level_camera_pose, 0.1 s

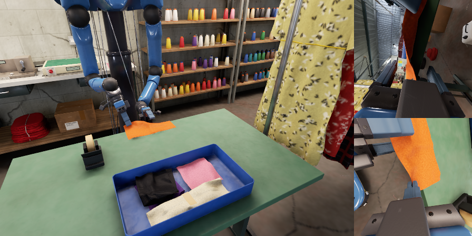R -262 528 886, 40 84 -37, 25 -49 -84, 2. L -141 555 922, 42 4 -91, -2 100 3, 80. Base. Camera 548, 0 49 87, 100 1 0
R435632471540584463525451416002 L465639481542504409498600503080 B500500500

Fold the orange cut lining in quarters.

R435632471540584463525451416003 L462639479542504409498600503080
